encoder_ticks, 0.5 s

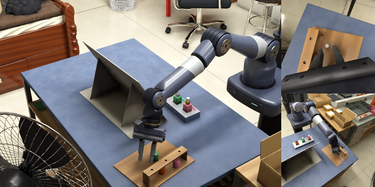R joints -3 71 35 19 51 -40, 799 96 60, 40 28 -88, 56 -83 -1, 30. Torso joints 432. Base. Camera 1508 997 1150, -50 -65 -57, -79 61 -1
2014,2854,2442,2266,2629,1590,30,432,0,0,2048

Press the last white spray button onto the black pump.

2022,2873,2412,2301,2656,1516,30,432,0,0,2048
